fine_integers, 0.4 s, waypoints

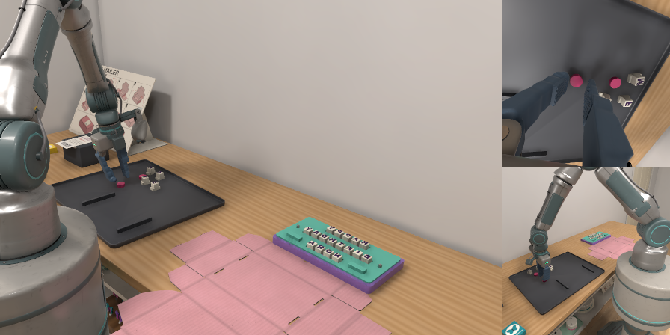R 396 407 802, 17 0 -98, 98 5 17, 30. Base. Camera -66 -869 1371, 55 74 -38, 81 -59 2
39583,40747,80225,20773,21812,1833,2999,0,0,0

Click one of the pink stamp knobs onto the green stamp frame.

39453,40892,77714,20774,21812,1839,2941,2,-1,0
